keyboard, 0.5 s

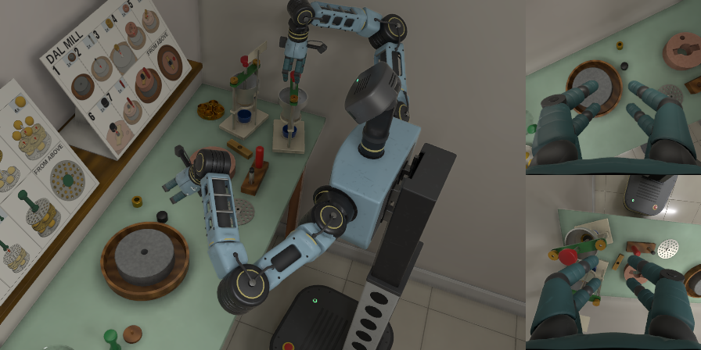R 142 1011 1373, -1 100 1, -25 1 -97, 38, tips 19 -27 131, 19 27 131, -19 27 131, -19 -27 131. L -175 1086 938, -44 83 34, 71 10 70, 39, tips 18 27 131, 19 -28 131, -19 -27 131, -19 27 131. Base. Camera 1386, 3 73 68, 100 -4 0

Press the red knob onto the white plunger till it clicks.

R> a21 f15 s128 q1 l1 x1 L> s1
